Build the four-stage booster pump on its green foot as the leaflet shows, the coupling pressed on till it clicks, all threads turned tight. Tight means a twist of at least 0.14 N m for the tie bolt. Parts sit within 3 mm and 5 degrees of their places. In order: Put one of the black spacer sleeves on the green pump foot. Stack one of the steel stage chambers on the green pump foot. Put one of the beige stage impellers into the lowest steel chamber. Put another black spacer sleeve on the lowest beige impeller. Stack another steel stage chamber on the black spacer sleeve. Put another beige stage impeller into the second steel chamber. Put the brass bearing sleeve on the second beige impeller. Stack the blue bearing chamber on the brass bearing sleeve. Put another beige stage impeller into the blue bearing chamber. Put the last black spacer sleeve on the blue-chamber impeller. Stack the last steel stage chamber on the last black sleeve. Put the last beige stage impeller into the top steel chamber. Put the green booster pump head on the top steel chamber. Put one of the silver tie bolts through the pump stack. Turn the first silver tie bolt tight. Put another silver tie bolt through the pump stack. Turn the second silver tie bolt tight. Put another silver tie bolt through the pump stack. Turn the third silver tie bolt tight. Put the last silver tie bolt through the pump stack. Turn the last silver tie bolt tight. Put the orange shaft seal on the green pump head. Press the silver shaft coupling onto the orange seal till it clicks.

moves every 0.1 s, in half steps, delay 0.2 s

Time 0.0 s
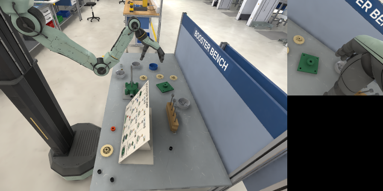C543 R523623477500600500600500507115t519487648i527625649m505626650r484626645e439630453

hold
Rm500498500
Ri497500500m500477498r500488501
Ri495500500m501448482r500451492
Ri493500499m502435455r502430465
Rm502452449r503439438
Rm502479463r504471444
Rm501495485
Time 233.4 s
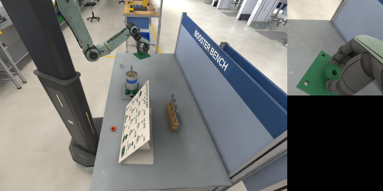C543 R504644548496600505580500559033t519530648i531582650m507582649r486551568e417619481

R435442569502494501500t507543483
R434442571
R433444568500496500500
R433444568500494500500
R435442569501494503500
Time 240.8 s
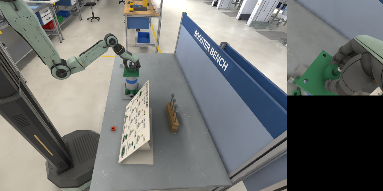C543 R488646476499600507599500510033t521530648i530582650m507581649r486551568e387619426

Rt504543482
R499490497
hold
hold
R498490499500494500500
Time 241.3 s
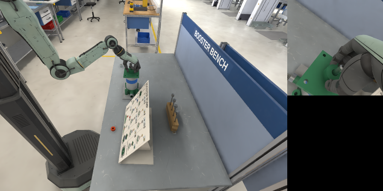C543 R488648476500600507599500510033t520530648i530582650m507581649r486551568e387620426

R498490499500490500500
hold
hold
R498498499t503534489i497479494m500486495
Rt501512497i499493498m500495498
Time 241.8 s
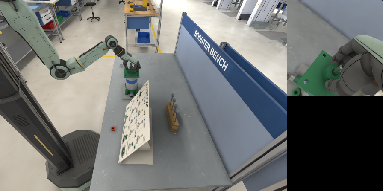C543 R488648476499600507599500515033t520530648i530582650m507581649r486551568e387620426

Rt500499500i500501500m500501500
hold
hold
Rt500500499i499500500m500501500
Rt500498500i500502500m500503500
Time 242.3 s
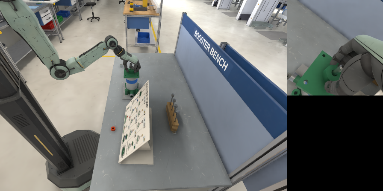C543 R488648476499600507599499515037t520527649i530584651m507583650r486551568e387619426

Rt500493500i500506500m501507500r500499503
Rt500492500i500509499m501510500r500498507
Rt500495500i500506499m501507500r500497508
Rt500499500i500501499m501502500r500498508
Rt500501500m500498500
R500498500r500500503
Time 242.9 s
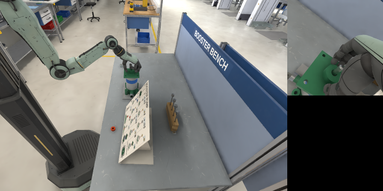C543 R488648476499600507599500515054t520520648i530593650m508593650r486549574e387619426

R500484500t500501500
R499466496t500502500m500499500r500500501
R502452475t500505500i500496500m500496500
R510448453t500508500i500493500m500492500
R525458432500504500500t500510500i500490500m500490500
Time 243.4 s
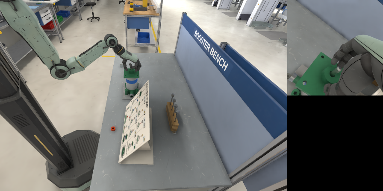C543 R487644476499600507599500515051t520521648i530591649m508591650r486548579e388619426

R543472424498510499500t500504499i500499500m500498499
R564488435496518499500t501517496i500493499m500492498r500501498
R582498450496524499500t499499500i500500501m500498500r500500501
R591504457495526496500t499499501i500497501r500500501
R591506457495524496500t500498501i500499500m500500501r500500501
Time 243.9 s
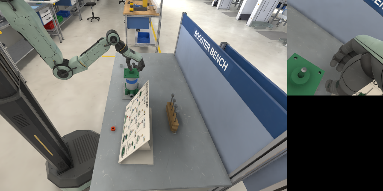C543 R497635459501600506600499507031t520533647i530584649m508582649r486548579e395618425

R587506453495520496500t502518495i499490497m500491497r500500497
R586504447495514496500t500500501i500499500m500500501r500500499
R582506443t500506499i500496499m500497499r500500499
R581506443497502497500t499489503i501504502m500505502r500500502
R581506441
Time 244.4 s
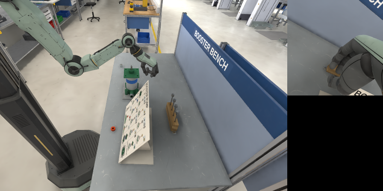C543 R522636446503600502599497488013t521543646i530576648m508574648r487548578e412612427

R580508438499498497500
R578508438i500501500
R578508438497498497500
R574520445497498497500
R563534458497498497500
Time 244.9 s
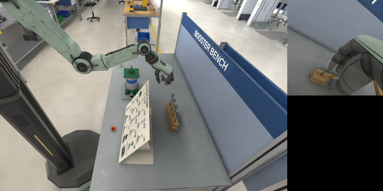C543 R544638430503600501599497488028t520533649i531579650m508579650r487548580e428604422

R541542480499498496500
R517542499
R504528508
hold
hold
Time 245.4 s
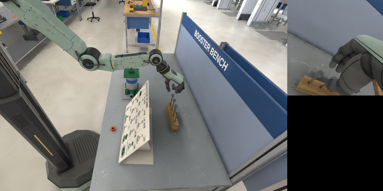C543 R558647421505600500599495490028t520532649i531580650m508579650r486548580e439596419

hold
hold
hold
R499502502
R501502503
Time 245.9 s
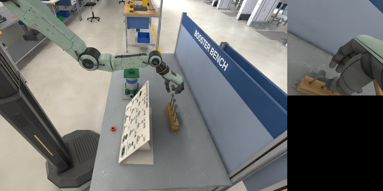C543 R558648422506600500599494490028t520532649i531580650m508579650r486548580e438596419

hold
hold
hold
R510522514500502500500
R519542525499506502500
R516546522
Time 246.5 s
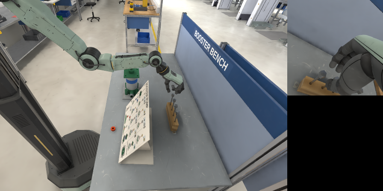C543 R558648422506600500599494490028t520532649i531580650m508579650r486548580e438596419

R509538511t500502500i500498500m500498500
R501526504t500506500i500495500m500495500
R498510499i500495500
R498502499t500505500i500495500m500495500
Rt500501500i500499500m500499500
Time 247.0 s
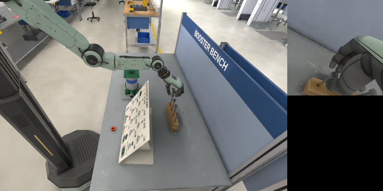C543 R561659426504600499599496487024t520534649i531578650m508577650r486548580e443592421

Rt500505499i500497499m500497499r500500499
Rt501511497i499494498m500494498r500500496
Rt501516495i499492498m500492497
Rm500492497r500500496
R500500500m500491497r500500497
